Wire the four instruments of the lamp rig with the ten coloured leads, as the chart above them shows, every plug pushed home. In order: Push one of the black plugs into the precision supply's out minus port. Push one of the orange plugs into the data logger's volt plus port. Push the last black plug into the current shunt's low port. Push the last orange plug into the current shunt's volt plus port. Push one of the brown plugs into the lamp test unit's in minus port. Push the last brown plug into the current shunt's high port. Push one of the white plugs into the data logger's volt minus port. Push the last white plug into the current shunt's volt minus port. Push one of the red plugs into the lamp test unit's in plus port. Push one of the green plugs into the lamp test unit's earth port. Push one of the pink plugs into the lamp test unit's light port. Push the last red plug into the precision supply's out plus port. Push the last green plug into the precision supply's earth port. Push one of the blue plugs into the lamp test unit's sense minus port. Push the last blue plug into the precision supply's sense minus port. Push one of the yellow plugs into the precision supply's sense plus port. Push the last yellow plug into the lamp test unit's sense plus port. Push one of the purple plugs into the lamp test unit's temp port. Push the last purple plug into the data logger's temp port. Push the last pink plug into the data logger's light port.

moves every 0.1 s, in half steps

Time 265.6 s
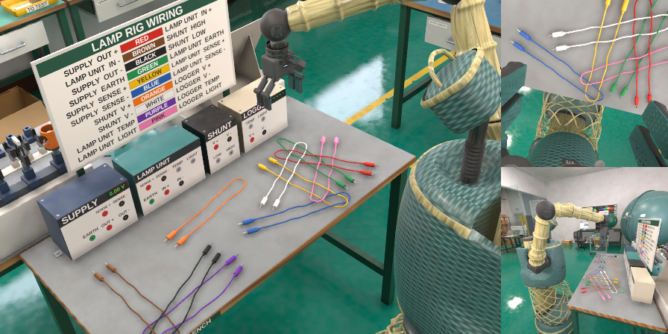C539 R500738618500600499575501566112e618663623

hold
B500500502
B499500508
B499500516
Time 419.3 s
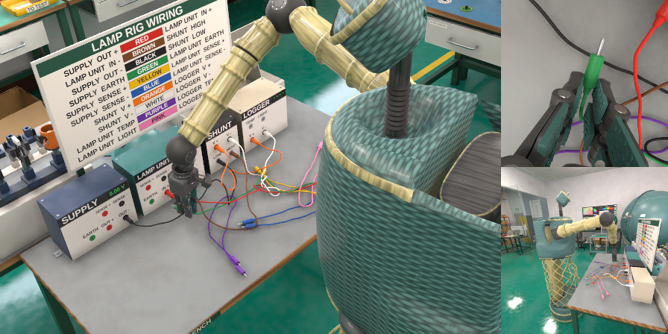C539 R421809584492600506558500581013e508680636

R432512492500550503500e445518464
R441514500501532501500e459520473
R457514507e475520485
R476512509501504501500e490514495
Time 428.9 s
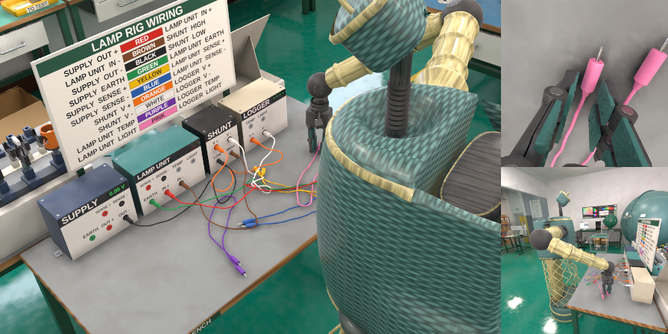C539 R531820667495599489592500461014e634702650

hold
hold
hold
hold
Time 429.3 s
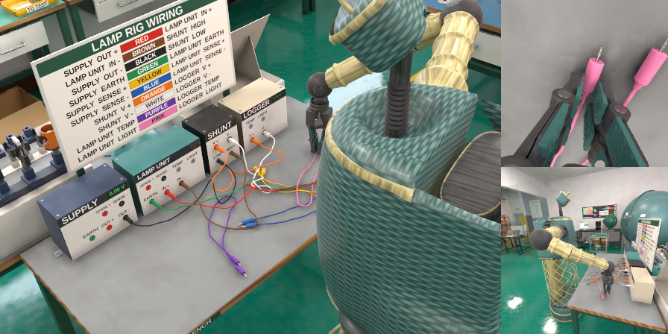C539 R531820667495599489592500461013e634702650

R497478497
R493452493
R482430484500494500500
R466420472500484500500
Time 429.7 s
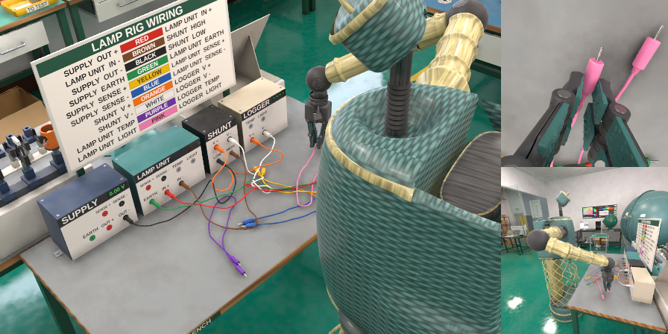C539 R529811666494599489593501463013e638702649

R441426454500474497500e463462515
R422438439500468497500
R408452430499462499500
R402462429499460501500
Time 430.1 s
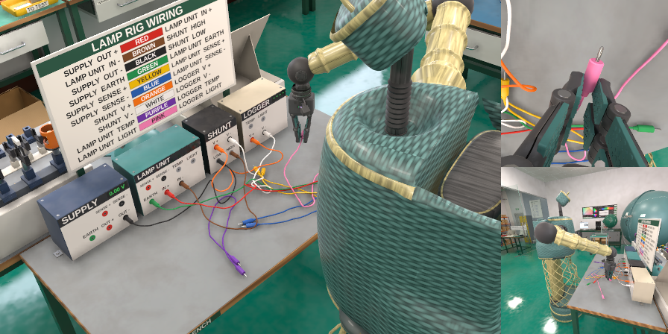C539 R514797654498599489599500485013e624691654

R400474429500458500500e377438523
R398482433500458500500e373452519
R396490438499456501500e368460513
R395496439499456501500e365466507
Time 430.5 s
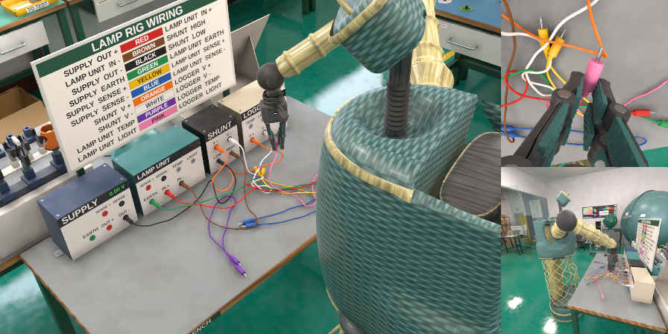C539 R492793640503599489599499517013e596679658

R394498438499458501500e364476500
R391498437499460501500e367484494
R391500440499460501500e370492489
R392504442500462503500e373498483
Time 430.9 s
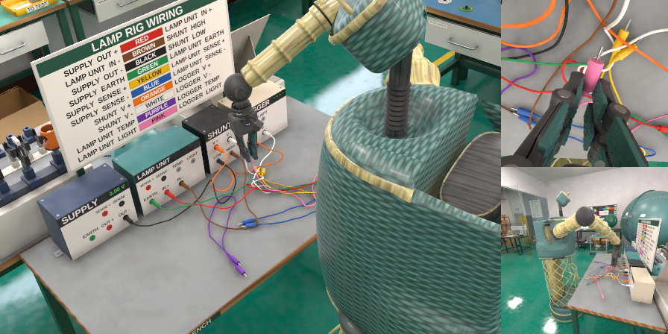C539 R469793626506599489589499546013e566675657

R393506446500464503500e381504479
R396508452500468503500e385508475
R408510468501476501500e406514478
R426512487501484501500
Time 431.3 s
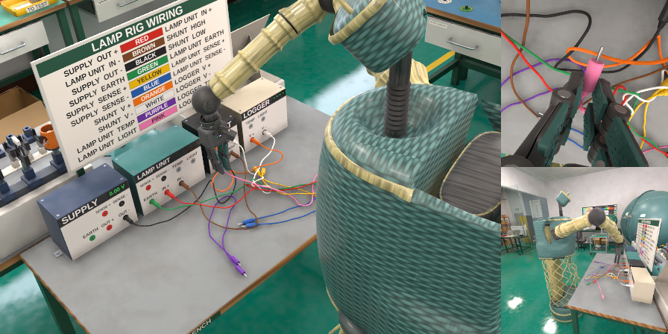C539 R448794616508599491576499565013e542676652

R449512504
R470508511
R487504509
hold
